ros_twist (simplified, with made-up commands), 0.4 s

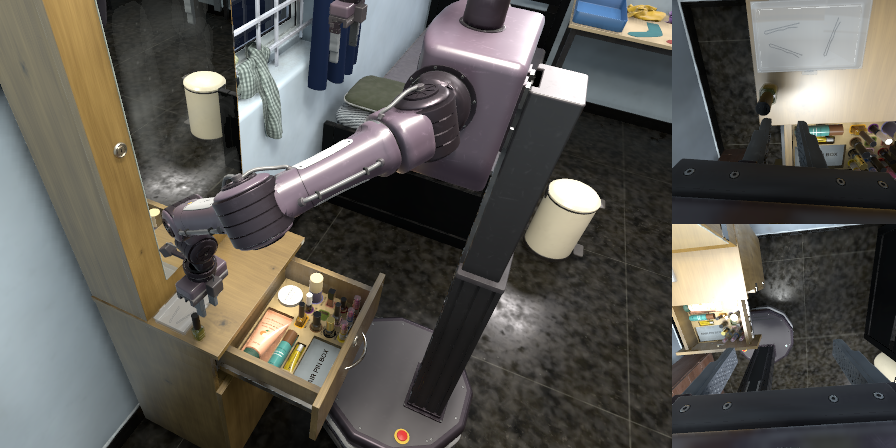R 392 -208 1242, 0 0 -100, 0 -100 0, 110. L 445 370 823, 0 0 -100, -12 -99 0, 28. Base. Camera -35 886 1730, 25 -69 -68, -91 -41 8

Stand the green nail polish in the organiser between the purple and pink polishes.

right_twist: {linear: {x: 0.000, y: 0.001, z: 0.000}, angular: {x: 0.00, y: 0.00, z: 0.00}}
right_gripper: {position: 0.110}
left_twist: {linear: {x: 0.045, y: 0.056, z: -0.014}, angular: {x: 0.00, y: 0.00, z: 0.00}}
left_gripper: {position: 0.028}
cmd_vel: {linear: {x: 0.000, y: 0.000}, angular: {z: 0.000}}
